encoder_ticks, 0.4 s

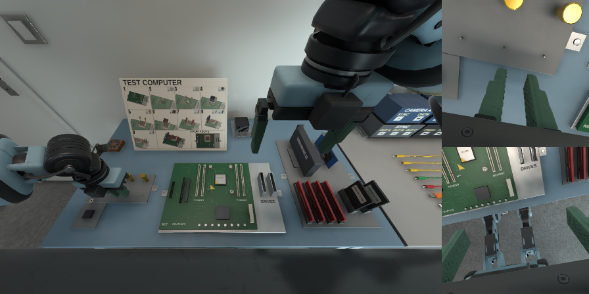R joints 120 29 -59 121 -67 115 -82, 345 -120 334, 0 0 -100, 0 -100 0, 110. L joints 113 73 -105 128 -101 77 -123, 372 325 62, 0 -1 -100, 0 -100 1, 21. Torso joints 426. Base. Head 0 50. Camera 180 0 526, 64 0 -77, 0 -100 0
3412,2383,1378,3428,1287,3362,1120,110,3328,2875,856,3510,901,2924,650,21,426,0,0,2048,2048,2618

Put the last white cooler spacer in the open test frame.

3412,2383,1378,3427,1287,3363,1120,110,3307,3022,875,3429,922,2905,420,21,426,0,0,2048,2049,2618
